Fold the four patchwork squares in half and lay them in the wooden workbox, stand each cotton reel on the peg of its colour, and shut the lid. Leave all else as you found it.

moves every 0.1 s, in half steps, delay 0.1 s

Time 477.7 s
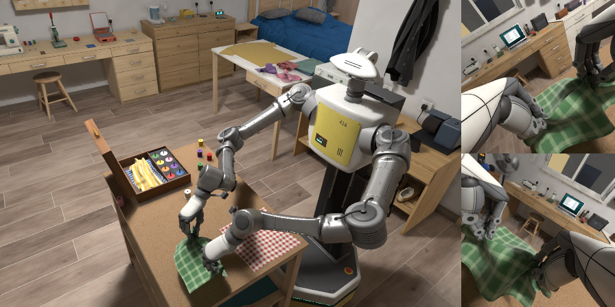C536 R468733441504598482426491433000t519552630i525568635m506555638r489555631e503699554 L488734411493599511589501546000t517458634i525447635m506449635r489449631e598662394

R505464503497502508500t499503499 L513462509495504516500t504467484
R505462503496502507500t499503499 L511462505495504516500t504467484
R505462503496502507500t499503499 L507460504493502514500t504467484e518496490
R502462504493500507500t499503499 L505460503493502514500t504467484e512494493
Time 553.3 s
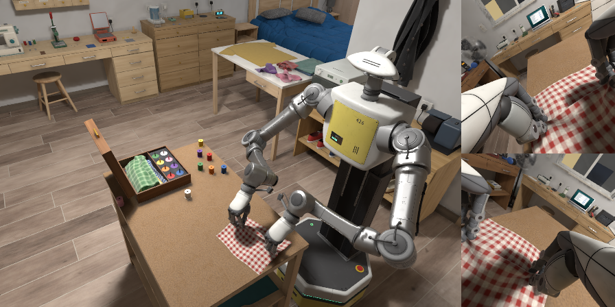C536 R515751468505599490431496428000t516537634i525551635m504554636r489552632e534720579 L543751441490599505569503572000t516463634i525450634m508451634r489449632e633696400

R501478503t504532485 L503482499t504468486e496486495
R499484502t504532485 L502488501t504468486e496488495
Rt504532485 L502492501t504468486
Rt504532485 Lt504468486
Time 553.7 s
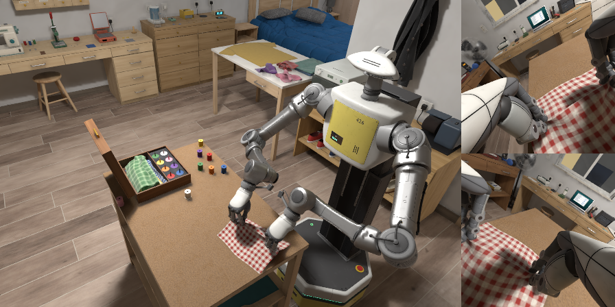C536 R515748468505599490431496428000t516537634i525551635m504554636r489552632e533719579 L543748441490599505569503572000t516463634i525450634m508451634r489449632e633694399

Rt504532486 Lt504468486
Rt504532486 Lt504468486
R501494503t504532485 L503494499t504468486
R501484503t504532485 L501484498499500502500t504468486
R499472502499502502500t504532485 L497472498498502503500t504468486
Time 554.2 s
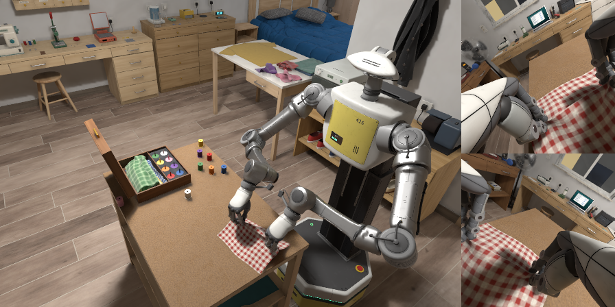C536 R515748468505599490431496428000t516537634i525551635m504554636r489552632e532718579 L543748441490599505569503572000t516463634i525450634m508451634r489449632e633694399

R497462501496504502500t504532486 L495462497498504503500t504468486
R494452498495506504500t504532486 L492450495495506504500t504468486
R492442495494506506500t504532485 L487442491494506506500t503471488i495516492m498507496e492464487
R491438492494508506500t504532485 L481438485495508508500t503469487
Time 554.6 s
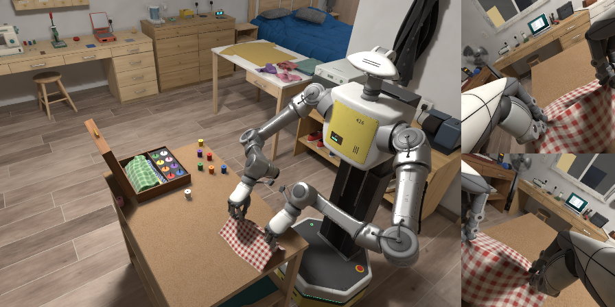C536 R513739468503599487428493430000t516537634i525551635m504554636r489552632e531717578 L541739440487599503571507570000t516463634i525450634m508451634r489449632e632690397

R488438490493508507500t504532485e482478481 L476438482495512508500t504468486i495517491m497508495
R484444487493508507500t504532486 L471444479495516508500t503471488i495515492m498507496
R482450488493506507500t504532486 L469450477495518508500t503473489i495515493
R478458486493506507500t504532486 L468456476495518508500t502478492i496513494m499506497
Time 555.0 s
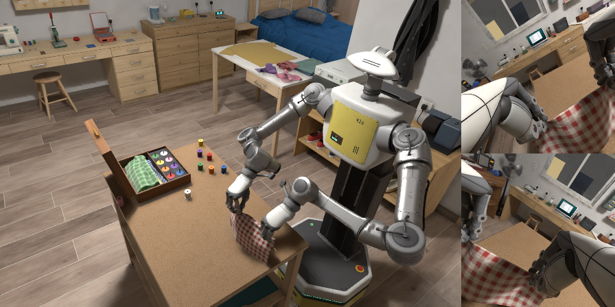C536 R510727465497598482425486435000t516538634i525551635m504554636r489552632e528713574 L535727436482598500577514563000t516462633i525449635m508450634r489449632e632682394

R478460483495506508500t504532486 L464460474493518510500t503474490i496514493m498507497e506468487
R474462481495506508500t504532486 L461462472493518510500t503471488i494515493m497508496
R471462479493506507500t504532486 L459462468493516510500t504468486i493516492m498509495
R467464478492504509500t504532486 L457462467496512509500t504469486i495518491
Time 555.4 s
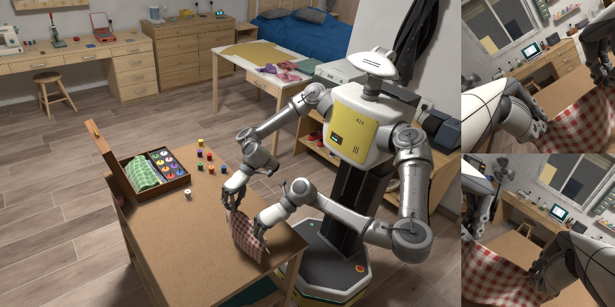C536 R505720461492597479424480438000t516538634i525551635m504554636r489552632e526710570 L528720431477597499582520553000t516462634i525449635m507450635r489449632e633676392

R462464475492502509500t504532486 L454462468496510509500t504468486
R459466471492500509500t504532486 L453466469495506511500t504469486
R456468469493498507500t504532486 L453468469495504511500t504469486e483486503
R456472469493496507500t504532486 L455472470496504509500t504469486
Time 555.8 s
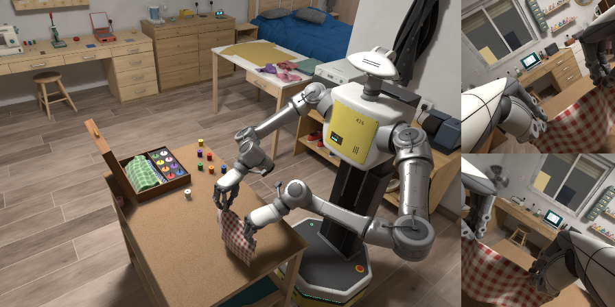C536 R496712455485595473424472441000t516538634i525551635m504554636r489552632e524707566 L516712423469595497584528546000t517462634i525449635m503451634r489450631e631672391

R461478472496496507500t504532486 L463476473496502507500t504469486
R469484477496496507500t504532486 L472484481496500507500t504469486
R478486483t504532486 L478488486t503472488i495517492m502507496
R487490491t504532486e494488494 L487492491t502480493i496512495m503504498
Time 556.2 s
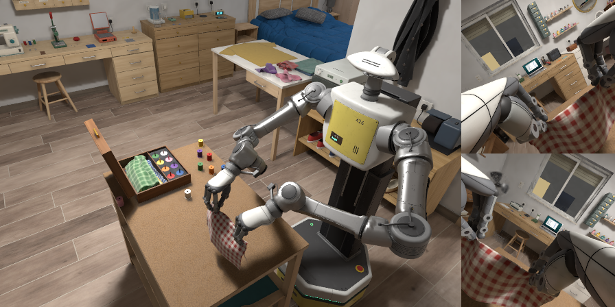C536 R488708449482594470427467440000t516538634i525551635m504554636r489552632e522703562 L508708417465594495584533544000t517462634i525449635m503451634r489450631e628670392

Rt504532486 Lt501487496i498509497m503502499
R499498502499500502500t504532486 L501498503499500502500t501486495
Rt504532486 Lt501486496
Rt504532486 Lt501487495
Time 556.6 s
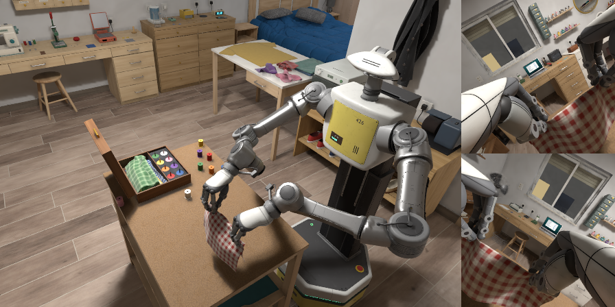C536 R486707448482594470427466440000t516538634i525551635m504554636r489552632e521701561 L507707417464593495583534544000t517462634i525449635m506450635r489449632e628670392

Rt504532486 Lt501487496
Rt504532486 Lt501487496
Rt504532485 Lt501487496
Rt504532485 Lt501487496
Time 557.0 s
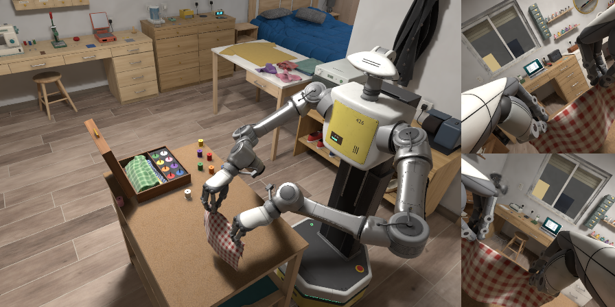C536 R486707448482593469428466440000t516538634i525551635m504554636r489552632e521701561 L507707417464593495583534543000t517462634i526450634m506450635r489449632e627670392

Rt504532486 Lt501487495
Rt504532486 Lt501487495
Rt504532486 Lt501487496
Rt504532486 Lt501487496
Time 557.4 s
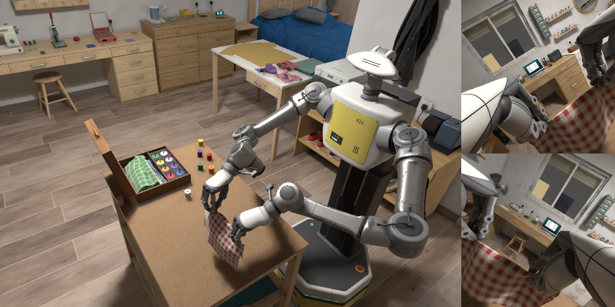C536 R486707448482593469428466440000t516538634i525551635m504554636r489552632e521701561 L507707417464593495583534543000t517462633i526450634m506450635r489449632e627670392

Rt504532485 Lt501487496
Rt504532485 Lt501487496
Rt504532486 Lt501487496
Rt504532486 Lt501487496 B500496500
Rt504532486 Lt501487496 B501490500
Rt504532486 Lt501487495 B502483500
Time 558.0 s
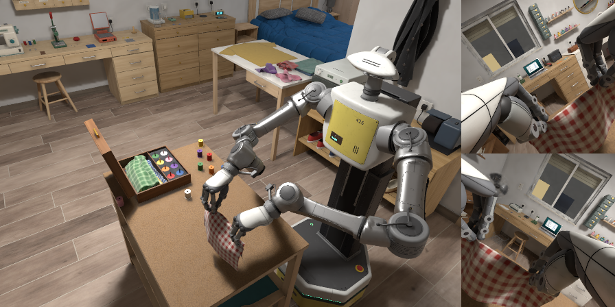C536 R486707448481593470428466440000t516538634i525551635m504554636r489552632e521701561 L507707417464593495583534544000t517462634i526450634m506450635r489449632e627670393

Rt504532485 Lt501487495 B503476500
R498500506t504532485 Lt501487496 B503468500
Rt504532486 Lt501487496 B504461501
Rt504532486 Lt501487496 B505455501
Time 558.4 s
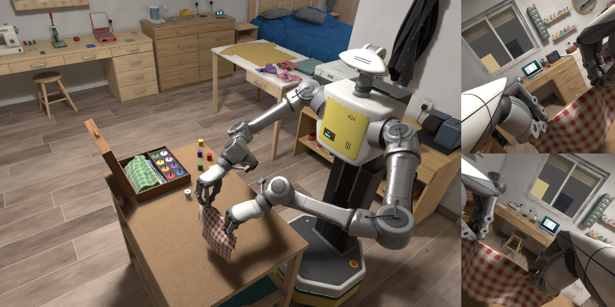C536 R480707455482593470428466440000t516538634i525551635m504554636r489552632e515701569 L501707424464593495583534544000t517462633i526450634m506450635r489449632e621670400

Rt504532486 Lt501487496 B505450501
Rt504532486 Lt501487496 B505445500
Rt504532485 Lt501487496 B506440500
Rt504532485 Lt501487496 B507436501
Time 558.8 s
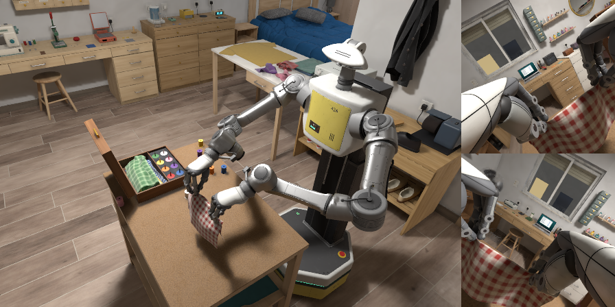C536 R467707471482593470428466440000t516538634i525551635m504554636r489552632e502701585 L488707440464593495583534544000t517462634i526450634m506450635r489449632e609670416

Rt504532486 Lt501487495 B507432501
Rt504532486 Lt501487495 B507429501
Rt504532486 Lt501487496 B508428501
Rt504532486 Lt501487496 B508426501
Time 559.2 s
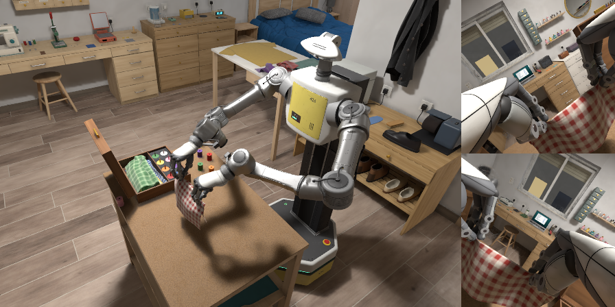C536 R450707493482593469428466440000t516538634i525551635m504554636r489552632e485701606 L471707462464593495583534544000t517462633i526450634m506450635r489449632e591670438

Rt504532485 L502498501t501487496 B508425500
Rt504532485 Lt501487496 B508426500
Rt504532486 Lt501487496 B508427501
Rt504532486 Lt501487496 B507428501
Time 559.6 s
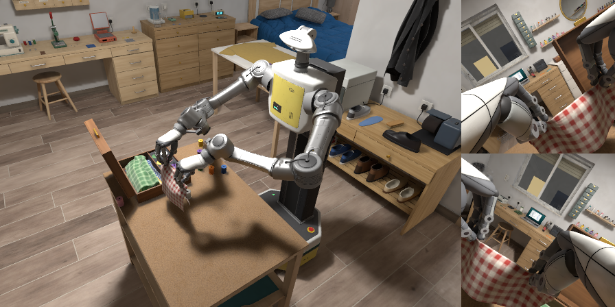C536 R428707520482593469428466440000t516538634i525551635m504554636r489552632e465701630 L448707489464593495583534544000t517462634i526450634m506450635r489449632e572670462

Rt504532486 Lt501487496 B507430501
Rt504532486 Lt501487495 B507433500
Rt504532485 Lt501487495 B507437500
Rt504532485 Lt501487496 B506441501
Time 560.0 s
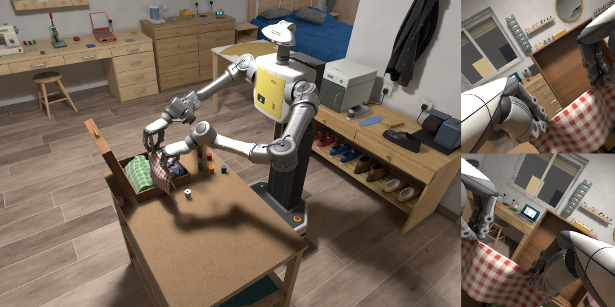C536 R412707540482593469428466439000t516538634i525551635m504554636r489552632e446701653 L433707509464593494583534544000t517462634i526450634m506450635r489449632e553670485

Rt504532486 Lt501487496 B505446501
Rt504532486 Lt501487496 B505452500
Rt504532486 Lt501487496 B504458500
Rt504532486 Lt501487496 B504464501
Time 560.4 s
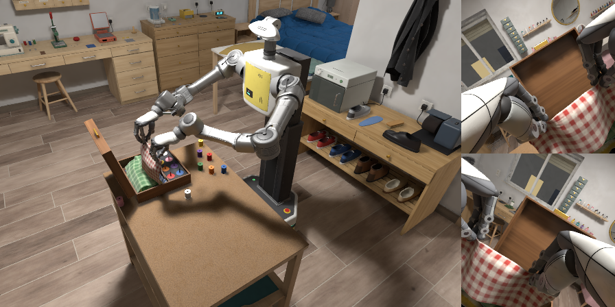C536 R395707559482593469428466439000t516538634i525551635m504554636r489552632e431701671 L416707529464593494583534544000t517462634i526450634m506450635r489449632e539670503

Rt504532485 Lt501487496 B503470501
Rt504532485 Lt501487496 B503478500
Rt504532486 Lt501487495 B501485500
Rt504532486 Lt501487495 B501492500
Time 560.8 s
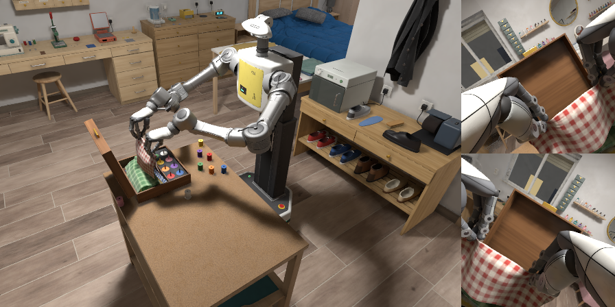C536 R388707568482593469428466439000t516538634i525551635m504554636r489552632e423701681 L409707537464593494583534544000t517462634i526450634m506450635r489449632e531670513

Rt504532486 Lt501487496
Rt504532486 Lt501487496
Rt504532485 Lt501487496
Rt504532485 Lt501487496
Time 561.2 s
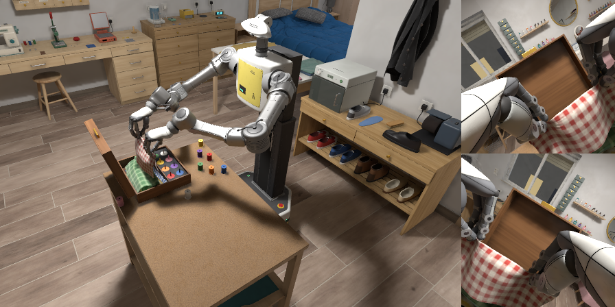C536 R388707569482593469428466439000t516538634i525551635m504554636r489552632e422701682 L409707538464593494583534544000t517462634i526450634m506450635r489449632e530670515

Rt504532486 Lt501487496
Rt504532486 Lt501487496
Rt504532486 Lt501487496
Rt504532486 Lt501487495
Rt504532485 Lt501487495
Rt504532485 Lt501487496
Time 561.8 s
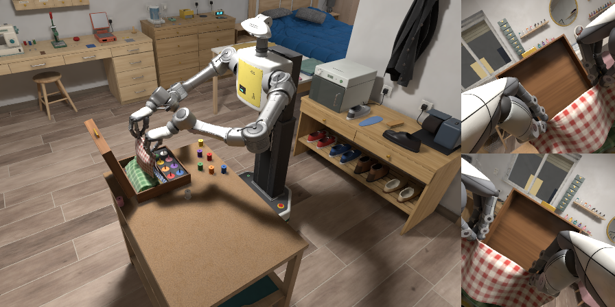C536 R388707568482593469428466439000t516538634i525551635m504554636r489552632e422701682 L409707538464593494583534544000t517462634i526450634m506450635r489449632e530670515

Rt504532486 Lt501487496
Rt504532486 Lt501487496
Rt504532486 Lt501487496
Rt504532486 Lt501487496
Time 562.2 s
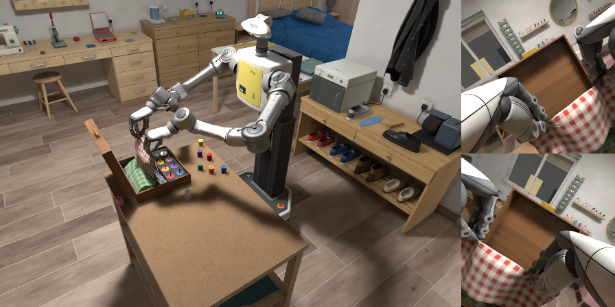C536 R388707568482593469428466439000t516538634i525551635m504554636r489552632e422701682 L409707538464593494583534544000t517462634i526450634m506450635r489449632e530670515

Rt504532485 Lt501487496
Rt504532485 Lt501487496
R498498499499500502500t504532486 L498498499499500502500t501487495
R493496496495500504500t504532486 L492496494499500504500t501487495
R487496491494500506500t504532486 L485496490497502508500t501487496
R480496487493500507500t504532486 L480498487495502511500t501487496
R475496483488500511500t504532486 L475498483494502513500t501487496
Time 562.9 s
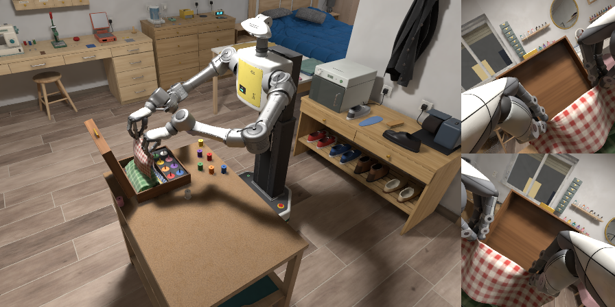C536 R386707567480592467429463440000t516538634i525551635m504554636r489552632e422702682 L407707536462592494582537544000t517462633i526450634m506450635r489449632e529671515

R472498481487500513500t504532486 L470498480493502517500t501487496
R470500480487500513500t504532486 L468498479492502519500t501487496
R470500480486500514500t504532486m501488494 L469500482492500519500t501484494i496509496m499504498
R472502481486500514500t504532486 L469500482492498519500t502480492i495511495m499505497e485534519
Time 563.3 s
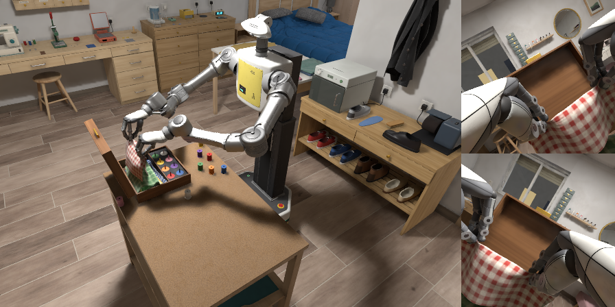C536 R379706563473587460432453443000t516538634i525551635m504554636r489552632e424704680 L400707532452587490578548541000t517462634i526450634m506450635r489449632e528677517

R471506483487502515500t504532486 L471506483490498518500t502477491i495512495m499506497
R471510483487502515500t504531486 L471510483490498518500t503474489i495515493m500507496
R473516482487502515500t504531486 L472516484492498516500t503471487i496518491m500508496
R477526487488502514500t504531486 L477524487493498514500t503469486i496518491m500508495
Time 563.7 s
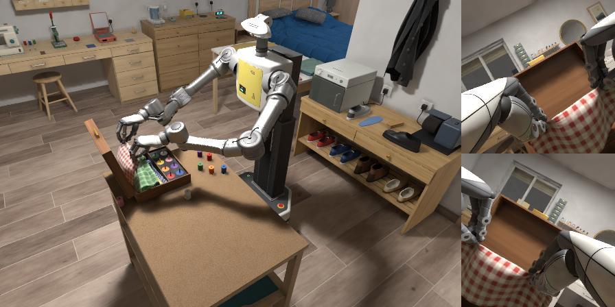C536 R372708557462579452438440449000t517539634i525551635m503552635r489550631e427707678 L392708527441579484570560538000t517461634i524450634m506451634r489449632e526684521

R484536492491502511500t504531486 L485536490494500513500t503470486
R493540496494500506500t504531486e522524488 L493540496496500509500t503470486
R498536499t504531486e517518492 L497538501t503470486
R500528500t504531486e514512493 L499528502t502475490i496514493m501506497
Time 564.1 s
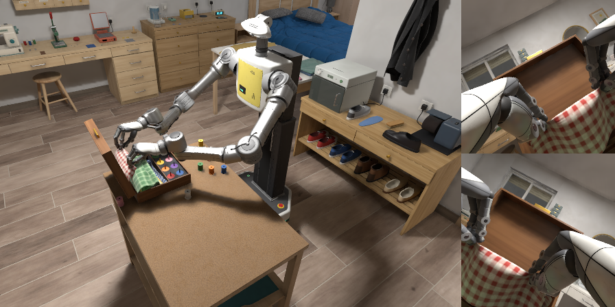C536 R368715555458574448442434453000t517539634i525551635m503552635r489550631e432713675 L389715525436574481566566536000t517461633i524450634m505451634r489449632e525694527

R501520503499500502500t504531486e513510492 L501520503t501484494i497510495m501504498
R501510503t504531486e509506494 Lt501488496i498508497m501503499
Rt504531486e503502495 L502502501t501488496
R502498501t504531486 Lt501488496
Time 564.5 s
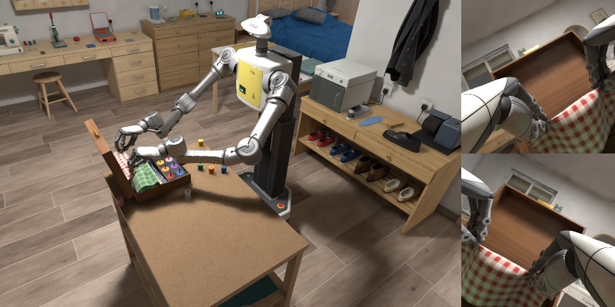C536 R368720555457574448442433453000t517539634i525551635m503552635r489550631e435715675 L388720525435574481565567536000t517461633i525449635m506451635r489449632e525698529

Rt504531486 Lt501487495
Rt504531486 Lt501487496
Rt504531486 Lt501487496
Rt504531486 L502496504t501487496
Rt504531486 Lt501487496
Rt504531486 Lt501487495
Rt504531486 L501496503t501487495
Rt504531486 Lt501487495
Rt504531486 Lt501487496
Rt504531486 Lt501487496
R503500502t504531486 L502500501t501487496
R503504502t504531486 L503506502t501487496
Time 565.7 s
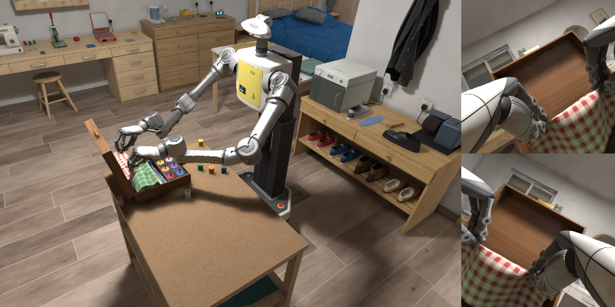C536 R368720555457574448442433453000t517539634i525551635m503552635r489550631e435715674 L388720525435574481565567536000t517462634i525449635m506451635r489449632e525698529

R502512504t504531486 L503512502t501487496
R502520504t504531486 L505520503497502501500t501487496
R506526506t504531486 L508526503t501487495e501516510
R509534508498498499500t504531486 L511534505t501487495e504520512
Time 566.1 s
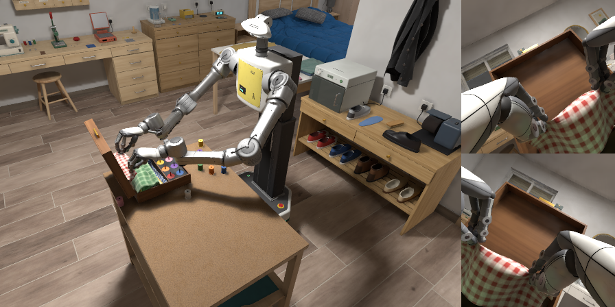C536 R368722555457574448442433453000t517539634i525551635m503552635r489550631e436717674 L389722525435574481565567535000t517461634i525449635m506451635r489449632e525700530

R514536512t504531486 L513536509500502500500t501487495e507522512
R517534514501498498500t504531486 L518534512502502497500t501487496
R522528517503498495500t504531486 L524530514503502495500t501487496
R525524520504498493500t504531486 L528524516504504493500t501487496
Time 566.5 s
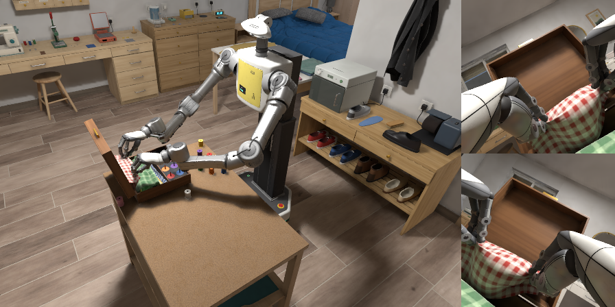C536 R370729557458574447442433453000t517539634i525551635m503552635r489550631e440721676 L391729526435574481566567534000t517462633i525450635m506451634r489449632e527704531

R529520522507496493500t504531486 L530520520504504491500t501487496
R530516523507496493500t504531486e488496528 L532514521504502491500t501487496
R532512524504498493500t504531486e491498528 L533512522504502493500t501487496
R534510525503498495500t504531486e497502527 L536510522503502495500t501487495
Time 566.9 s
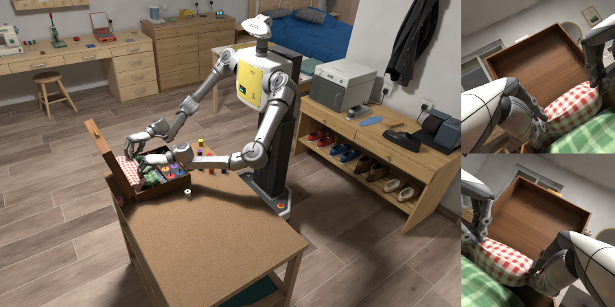C536 R377735561463578449440439448000t517539634i525551635m503552635r489550631e439722682 L397735530439578485571562535000t517461634i525449635m506451635r489449632e532704529

R535508523505498496500t504531486e500506524 L535508523502502494500t501487495
R535504523505498496500t504531486 L535506523502502494500t501487495
R534504525503500495500t504531486 L535504526502502494500t501487496
R535504526503500495500t504531486 L537502525503500495500t501487496e518492488
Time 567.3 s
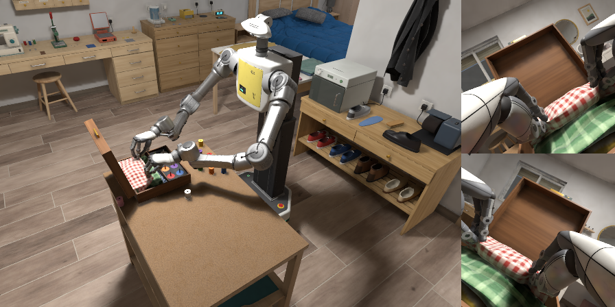C536 R384737566466581451439442446000t517539634i525551635m503552635r489550631e439724688 L404737535442581487573558535000t517462633i525449635m506451635r489449632e537704527

R534502525505500496500t504531486 L535502523503500495500t501487496
R530502520505500496500t504531486 L530502520502500494500t501484495i497510496m500504498
R523502516503500495500t504531486 L523502516502500494500t501487495i497508496m500503498
R518500512503500495500t504531486 L517500514503500495500t501487496
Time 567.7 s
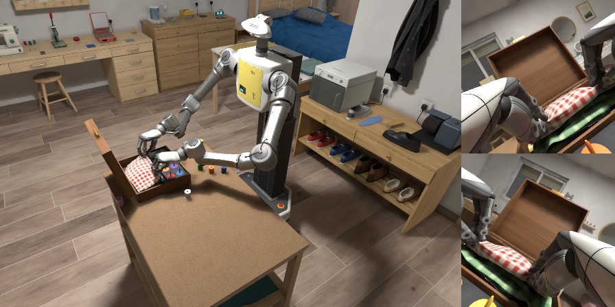C536 R390738570468583453437445445000t517539634i525551635m503552635r489550631e440725693 L411738539445583489575555536000t517461634i525449635m506451635r489449632e541703524

R512500511t504531486 L512500511503500495500t501487496
Rt504531486 Lt501488496
R502498504501500498500t504531486 Lt501488496
Rt504531486 Lt501488496
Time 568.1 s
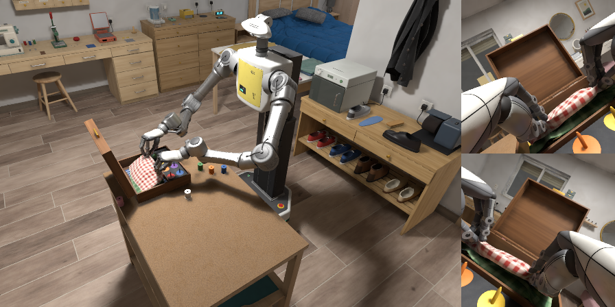C536 R393739572471584455436448444000t517539634i525551635m503552635r489550631e441726695 L414739541448585490577552537000t517460633i525448635m506450635r489449632e542702523

Rt504531486 Lt501488496
Rt504531486 Lt501488496
Rt503530487 Lt501488496
R500496500503498499500t502522491i497490495m503496497r500505501 L500496500t500494498i499503499m500497500r499494501
R497494501t499501498i500510501m504513500r500516502 L498492499499500497500t498508500i501485502m500484501r499478502
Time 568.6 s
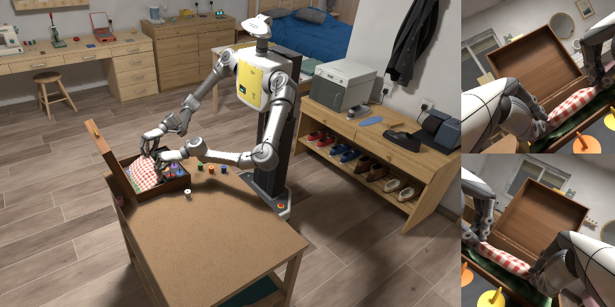C536 R394739572471585455436448444000t517539634i525551635m503552635r489550631e440726695 L414739541448585490577552537000t517460633i525448635m506450635r489449632e542702523

R497494501503498499500t497482501i501528501m501527501r500528502 Lt497519501i502473502m500472503r500468502
Rt496476502i501529501m501526501r500525500 L502496501501500498500t496522501i500471500m500471501r501479499
Rt496479501i499522499m500515499r500515499 Li499482499m500483499
Rt499492500i498510499m501508499r500509498 Li498492499m500492499r500495498
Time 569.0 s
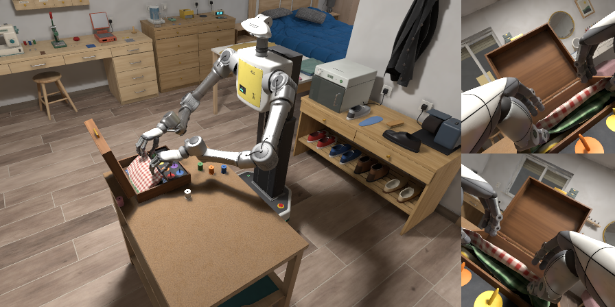C536 R393738572472586457436450442040t514522635i526578636m506579636r489578632e438724694 L414738541449586491578550538042t514479634i526421636m507421636r489420633e541700523

Rr500505499 Lt500502500
Ri500501500 Lm500499500
R502494501501500498500 L501492503501500498500
R503486502502500497500 L503484502501500496500
